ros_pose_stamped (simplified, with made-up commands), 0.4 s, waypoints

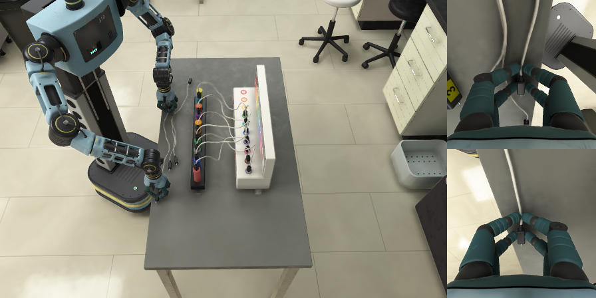R 528 -284 14, 1 -4 -100, 94 33 0, 0, tips 19 -8 130, 19 8 130, -19 12 131, -19 -13 131. L 299 119 15, -2 4 -100, -87 -50 0, 1, tips 19 8 129, 19 -9 129, -19 -14 131, -19 12 131. Base. Camera 1104 -764 1306, -28 50 -82, 87 49 0
right_pose: {position: {x: 0.5285, y: -0.2840, z: 0.0143}, orientation: {x: 0.578, y: 0.816, z: -0.012, w: 0.015}}
right_gripper: {position: 0.0000}
right_thumb: {thumb_x: 0.0186, thumb_y: -0.0081, thumb_z: 0.1296}
right_index: {index_x: 0.0186, index_y: 0.0077, index_z: 0.1296}
right_middle: {middle_x: -0.0186, middle_y: 0.0117, middle_z: 0.1305}
right_ring: {ring_x: -0.0186, ring_y: -0.0131, ring_z: 0.1308}
left_pose: {position: {x: 0.2989, y: 0.1188, z: 0.0146}, orientation: {x: -0.866, y: 0.499, z: 0.017, w: 0.011}}
left_gripper: {position: 0.0014}
left_thumb: {thumb_x: 0.0187, thumb_y: 0.0084, thumb_z: 0.1292}
left_index: {index_x: 0.0186, index_y: -0.0092, index_z: 0.1291}
left_middle: {middle_x: -0.0186, middle_y: -0.0137, middle_z: 0.1307}
left_ring: {ring_x: -0.0186, ring_y: 0.0120, ring_z: 0.1312}
base: {forward: 0.0000, left: 0.0000, turn_left: 0.000}

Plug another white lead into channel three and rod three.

right_pose: {position: {x: 0.5286, y: -0.2847, z: 0.0136}, orientation: {x: 0.578, y: 0.816, z: -0.012, w: 0.016}}
right_thumb: {thumb_x: 0.0186, thumb_y: 0.0069, thumb_z: 0.1221}
right_index: {index_x: 0.0186, index_y: -0.0153, index_z: 0.1161}
right_middle: {middle_x: -0.0186, middle_y: -0.0143, middle_z: 0.1161}
right_ring: {ring_x: -0.0186, ring_y: 0.0143, ring_z: 0.1163}
left_pose: {position: {x: 0.2994, y: 0.1187, z: 0.0146}, orientation: {x: -0.866, y: 0.500, z: 0.018, w: 0.011}}
left_gripper: {position: 0.0000}
left_thumb: {thumb_x: 0.0189, thumb_y: -0.0108, thumb_z: 0.1184}
left_index: {index_x: 0.0186, index_y: 0.0210, index_z: 0.1094}
left_middle: {middle_x: -0.0186, middle_y: 0.0225, middle_z: 0.1075}
left_ring: {ring_x: -0.0186, ring_y: -0.0252, ring_z: 0.1061}
base: {forward: -0.0001, left: 0.0000, turn_left: 0.000}
